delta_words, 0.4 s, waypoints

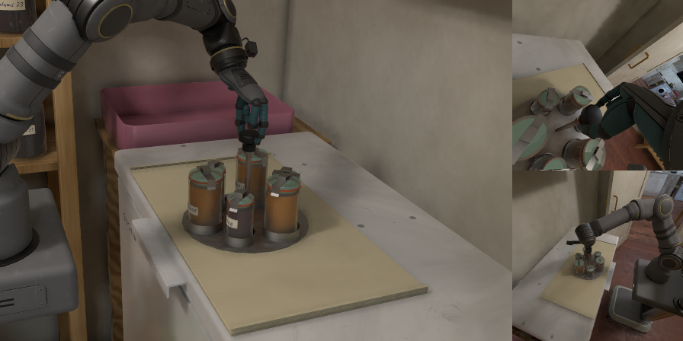R 8 383 1073, 0 100 0, 58 0 -82, 22, tips 12 16 105, 13 62 105, 5 37 53. Base. Camera 562, 2 39 92, 100 -5 0

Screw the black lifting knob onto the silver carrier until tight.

R right 0 ccw 14 open 5t500495500i500505500m500500500 B500500500
